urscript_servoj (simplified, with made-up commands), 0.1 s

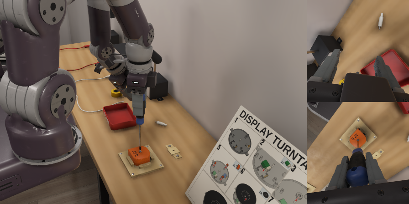R joints -27 4 59 81 0 36 73, 379 -30 1064, 0 -1 -100, 72 69 -1, 33. L joints 0 56 -2 125 -2 -34 -68, 508 181 988, 57 -2 -82, -78 -34 -53, 73. Torso joints 866. Base. Camera -80 -723 1589, 51 69 -52, 81 -58 1
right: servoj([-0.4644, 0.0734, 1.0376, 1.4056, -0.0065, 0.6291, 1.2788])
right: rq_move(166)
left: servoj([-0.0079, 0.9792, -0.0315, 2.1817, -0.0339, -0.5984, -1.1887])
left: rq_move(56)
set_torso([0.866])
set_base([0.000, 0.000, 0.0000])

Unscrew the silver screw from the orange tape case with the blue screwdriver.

right: servoj([-0.4672, 0.0543, 1.0697, 1.3869, -0.0061, 0.6285, 1.7175])
right: rq_move(251)
left: servoj([-0.0082, 0.9843, -0.0408, 2.1871, -0.0328, -0.6000, -1.1896])
set_base([0.000, 0.000, 0.0001])
